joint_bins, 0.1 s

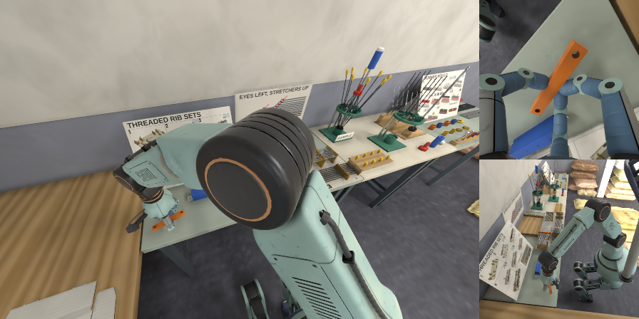R joints -41 25 91 -10 54 30, 404 345 36, -1 0 -100, 96 29 0, 9, tips 0 -22 133, 6 5 133, -6 5 132. Torso joints 66. Base. Head -18 45. Camera 86 185 586, 67 -22 -71, -31 -95 0

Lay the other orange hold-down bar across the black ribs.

132 120 131 129 133 112 0 128 128 128 128 128 128 128 128 128 128 128 128 128 128 128
